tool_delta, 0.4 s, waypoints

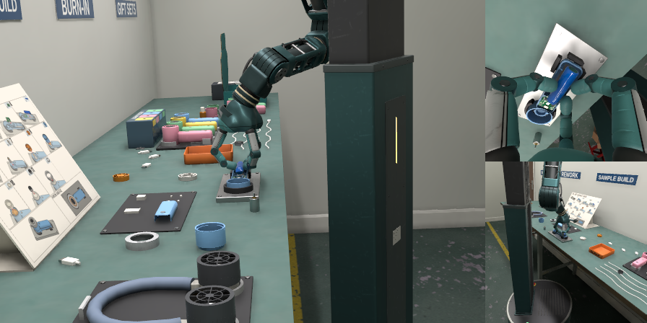R -16 343 1472, 0 100 0, 100 0 -3, 20, tips 0 -22 137, 14 8 135, -14 8 135. Base. Camera 379, -1 21 98, 100 5 0

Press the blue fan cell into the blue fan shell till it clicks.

R501500504500500500485t500506497i498498498m503498498 B500500500
